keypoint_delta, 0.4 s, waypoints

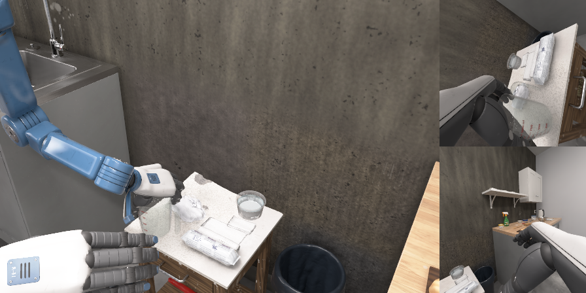R -187 520 477, 37 67 65, 92 -36 -14, 136, tips 21 -15 175, 30 148 177, 6 149 178, -18 150 173, -40 147 146. L -198 835 971, -21 87 44, -90 1 -44, 108, tips 21 -1 177, 29 -129 178, 6 -131 178, -18 -126 173, -38 -127 155. Camera 962, 1 53 85, 100 -1 0

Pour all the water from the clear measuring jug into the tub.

R500500500 L499501500514500507488501493t500477501i499512500m500506500r500504500l500498500
